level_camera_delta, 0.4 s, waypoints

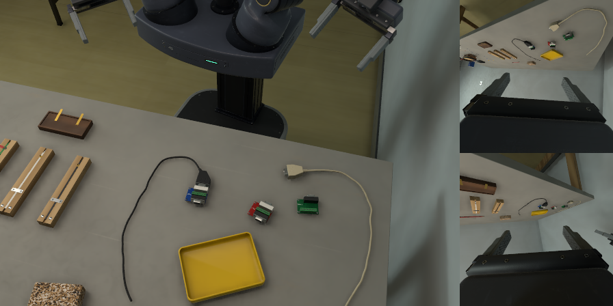R -281 603 828, 40 46 -79, 91 -10 41, 110. L 215 530 668, -64 56 -53, 68 9 -73, 110. Camera 793, 0 79 61, 100 0 0

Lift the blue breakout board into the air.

R506504488499497508496 L496501496492508492494
